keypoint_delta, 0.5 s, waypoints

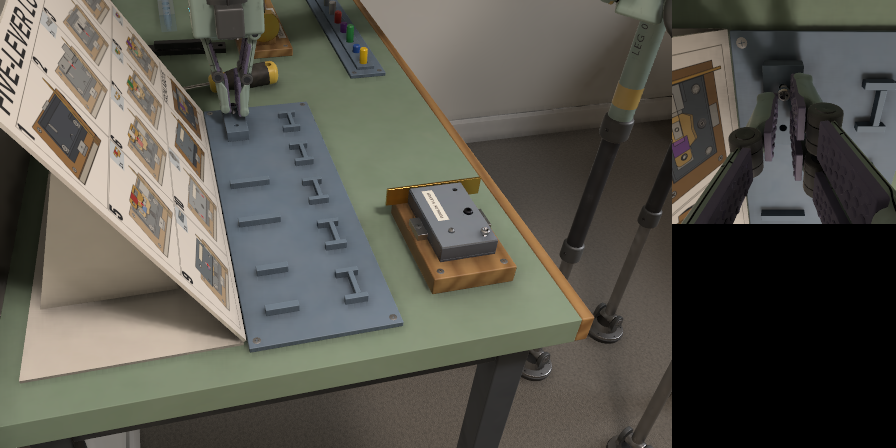R -123 420 770, 0 100 0, 97 0 24, 8. Camera 467, 2 63 77, 100 -3 0

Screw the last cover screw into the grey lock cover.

R565462455513501494490500506
